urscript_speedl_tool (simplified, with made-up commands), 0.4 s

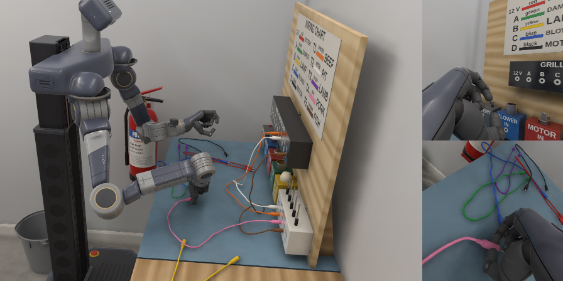R -12 780 1181, 0 100 0, -8 0 100, 0, tips 17 37 105, 19 57 107, 7 44 64, -9 40 58, -21 40 52. L 65 592 1436, 93 37 -4, -30 69 -66, 11, tips 17 -28 106, 18 -65 108, 6 -43 74, -10 -40 66, -22 -39 59. Base. Camera 786, 3 41 91, 100 -7 0

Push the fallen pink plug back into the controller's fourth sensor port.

right: speedl(in_tool([-0.059, 0.063, -0.135, 0.02, 0.00, 0.23]), a=5)
right: rq_move(254)
right: set_thumb([0.000, 0.000, 0.000])
right: set_index([0.000, 0.000, 0.000])
right: set_middle([0.000, 0.003, -0.004])
right: set_ring([-0.001, 0.006, -0.004])
right: set_little([-0.001, 0.004, -0.001])
left: speedl(in_tool([0.000, 0.000, 0.000, 0.00, 0.00, 0.00]), a=5)
left: rq_move(226)
left: set_thumb([0.000, 0.000, 0.000])
left: set_index([0.000, 0.000, 0.000])
left: set_middle([0.000, 0.000, 0.000])
left: set_ring([0.000, 0.000, 0.000])
left: set_little([0.000, 0.000, 0.000])
set_base([0.000, 0.000, 0.000])
